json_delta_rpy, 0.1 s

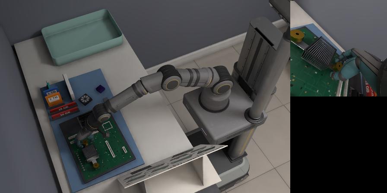R 699 -61 57, -3 -1 -100, 99 -11 -3, 31, tips 13 18 104, 20 61 106, 6 61 105. Base. Camera 733 699 1398, -24 -53 -81, -90 43 -2

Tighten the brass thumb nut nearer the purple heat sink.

{"arm": {"position": {"x": 0.1, "y": -1.2, "z": 0.3}, "rotation": {"roll": 0.2, "pitch": -0.3, "yaw": 3.3}}}
